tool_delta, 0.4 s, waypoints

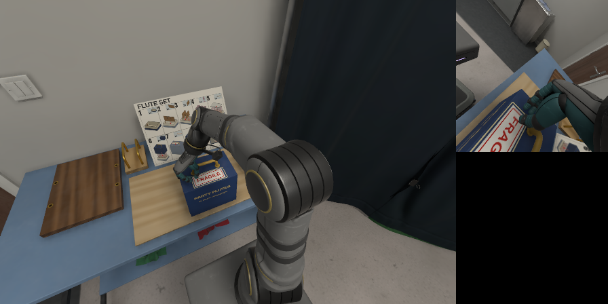R -123 494 369, 14 99 7, -90 16 -41, 9, tips 13 21 105, 17 44 105, 4 42 104. Base. Camera 1512, 0 71 71, 100 0 0

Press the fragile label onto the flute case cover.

R502495499491500501503t500504499i500508500m499511501 B500500500
